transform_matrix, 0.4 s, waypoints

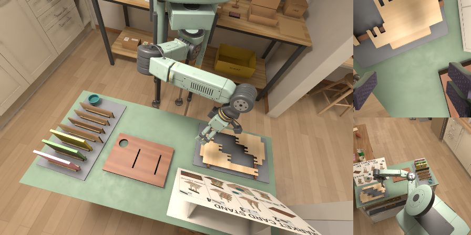R 710 -13 142, -3 -22 -98, 72 -68 13, 92. Base. Camera 983 -254 762, -49 17 -85, 17 98 10
matrix: 0.693 0.720 -0.031 0.710 0.699 -0.682 -0.215 -0.013 -0.176 0.127 -0.976 0.142; gripper: 0.092
base: 0.000 0.000 0.000

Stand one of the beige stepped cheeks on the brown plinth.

matrix: 0.412 0.891 -0.191 0.789 0.753 -0.450 -0.480 0.069 -0.514 0.054 -0.856 0.096
